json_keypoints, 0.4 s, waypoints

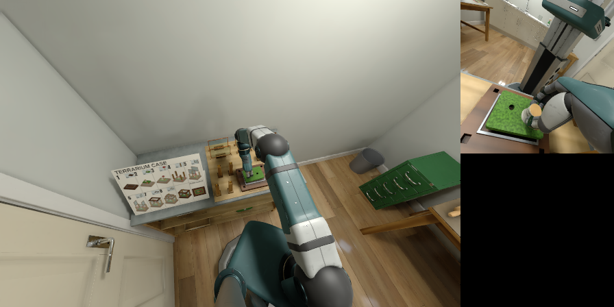R 428 302 936, 10 -21 -97, -90 -43 -1, 21, tips 15 28 124, 24 64 125, 7 65 125. Base. Head 28 56. Camera 3 207 1756, 49 27 -83, 48 -88 0
{"arm": {"points": [415.9, 327.0, 1053.1, 446.8, 311.0, 936.4, 409.8, 293.4, 936.2], "thumb": [15.0, 28.3, 124.4], "index": [23.8, 63.7, 125.4], "middle": [6.6, 64.8, 125.2]}, "base": [0.0, 0.0, 0.000], "head": [0.496, 0.977]}

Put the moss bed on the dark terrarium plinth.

{"arm": {"points": [414.3, 324.0, 1051.4, 441.0, 304.6, 935.3, 417.5, 294.2, 934.5], "thumb": [17.8, 45.9, 119.3], "index": [21.6, 52.4, 121.6], "middle": [6.6, 59.5, 123.6]}, "base": [0.0, 0.0, -0.001], "head": [0.494, 0.977]}
